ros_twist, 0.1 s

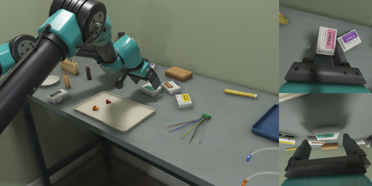R 836 -83 841, 47 -8 -88, 11 99 -3, 94. L 993 145 821, 71 -5 -70, -7 -100 0, 49. Camera -93 -788 1405, 69 56 -46, 59 -80 -8

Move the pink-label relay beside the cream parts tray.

right_twist: {linear: {x: -0.048, y: -0.048, z: 0.017}, angular: {x: -0.13, y: 0.33, z: 0.92}}
right_gripper: {position: 0.094}
left_twist: {linear: {x: -0.015, y: -0.027, z: 0.003}, angular: {x: 0.01, y: 0.00, z: -0.05}}
left_gripper: {position: 0.040}
